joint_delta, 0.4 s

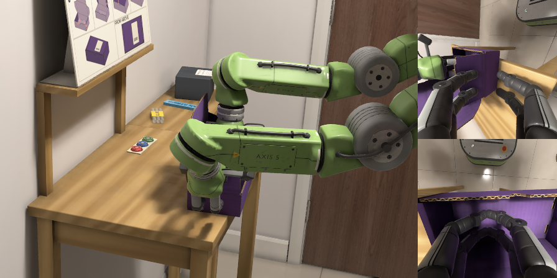R joints -20 -6 56 44 41 -114 -36, 493 -30 836, 0 6 -100, -7 100 6, 0, tips 18 -5 144, 18 4 145, -18 4 145, -18 -5 145. L joints 19 -14 58 47 93 -127 -53, 480 142 893, 5 -75 -66, -5 66 -75, 33, tips 18 25 147, 18 -25 147, -18 -26 146, -18 25 147. Torso joints 762. Base. Camera 188 1383 1498, 22 -90 -36, -96 -26 6

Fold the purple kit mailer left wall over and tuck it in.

R499495482504487526487501t500523486i500464474m500465476r500534477 L439469531549421526549499t500500500i500500500m500498500r500500500 T499 B500500500
